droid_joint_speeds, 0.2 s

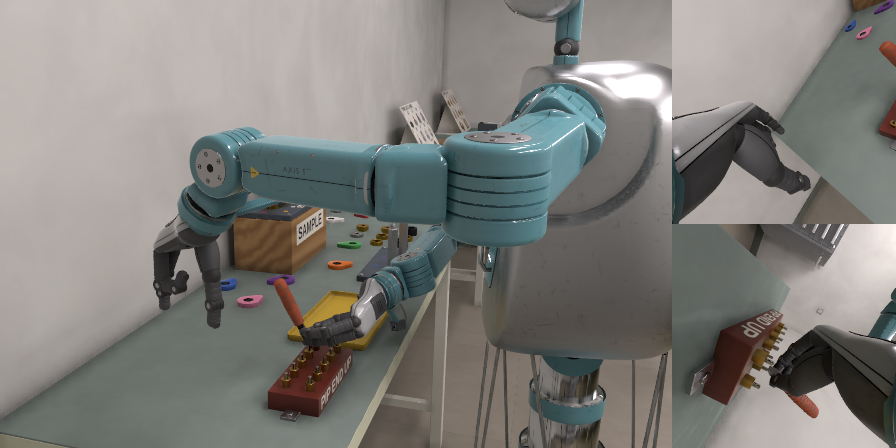R joints 42 7 -89 92 -33 -27 -3, 402 192 72, 89 36 -29, -36 93 5, 4, tips 16 36 125, 22 54 125, 5 56 125. L joints 44 87 -40 101 91 -54 -6, 460 455 207, 0 0 -100, -95 32 0, 51, tips 15 -1 125, 15 -92 125, 6 -44 74. Torso joints 366. Base. Camera 30 1142 517, 32 -92 -25, -95 -33 0

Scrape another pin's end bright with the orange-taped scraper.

[0.01, 0.05, 0.01, 0.04, 0.01, 0.01, 0.00, 1.00, 0.000, 0.000, 0.000, 0.000, 0.000, 0.000, 0.000, 0.000, 0.000, 0.00, 0.00, 0.00, 0.01, 0.00, 0.00, 0.00, 0.47, 0.000, 0.000, 0.000, 0.000, 0.000, 0.000, 0.000, 0.000, 0.000, 0.000, 0.000, 0.000, 0.00]
